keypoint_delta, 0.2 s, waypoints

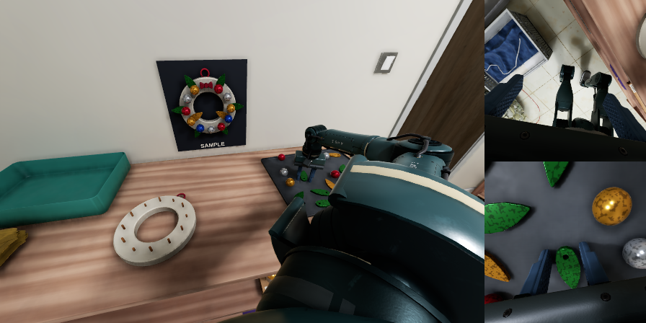R 267 490 575, 0 100 1, -97 0 26, 38. L -387 160 -33, 0 100 0, 64 0 77, 110. Base. Head -50 35. Camera 506, 0 57 82, 100 0 0

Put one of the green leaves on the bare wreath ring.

R500501500490500503510500497 L500500500 B500500500
